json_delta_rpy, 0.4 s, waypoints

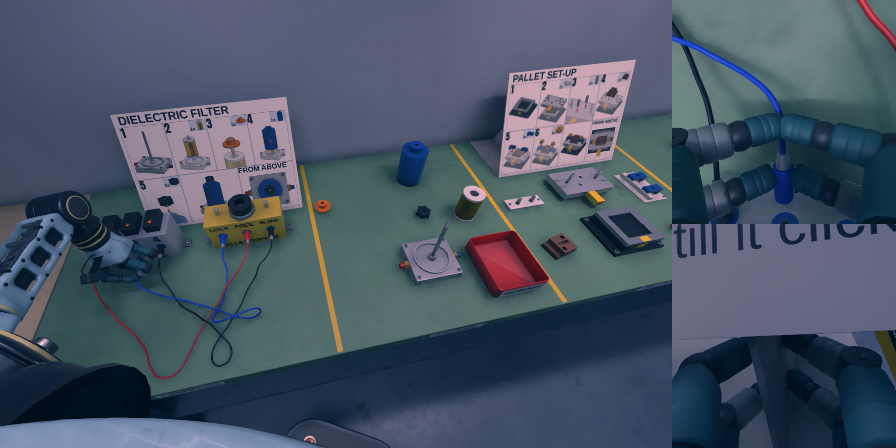R 103 -747 309, 7 -100 -2, -85 -5 -52, 0, tips 19 -9 130, 19 4 130, -19 7 131, -19 -5 131. L 321 560 36, -1 -17 -99, -43 89 -15, 0, tips 19 4 110, 19 -7 110, -19 -12 107, -19 12 108. Base. Camera 123 20 663, 59 17 -79, 28 -96 0

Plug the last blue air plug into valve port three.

{"right": {"position": {"x": 0.1, "y": 0.6, "z": 1.1}, "rotation": {"roll": -0.2, "pitch": -0.4, "yaw": 0.0}, "thumb": {"thumb_x": 0.3, "thumb_y": 22.1, "thumb_z": -13.0}, "index": {"index_x": 0.0, "index_y": -26.9, "index_z": -18.9}, "middle": {"middle_x": 0.0, "middle_y": -33.9, "middle_z": -24.5}, "ring": {"ring_x": 0.0, "ring_y": 28.1, "ring_z": -19.0}}, "left": {"position": {"x": 10.3, "y": 6.8, "z": 1.6}, "rotation": {"roll": 0.2, "pitch": 0.3, "yaw": 0.3}, "thumb": {"thumb_x": 0.0, "thumb_y": -6.7, "thumb_z": -5.1}, "index": {"index_x": 0.0, "index_y": 9.9, "index_z": -7.3}, "middle": {"middle_x": 0.0, "middle_y": 6.0, "middle_z": -3.3}, "ring": {"ring_x": 0.0, "ring_y": -5.8, "ring_z": -3.6}}, "base": {"forward": 0.1, "left": -0.1, "turn_left": 0.0}}
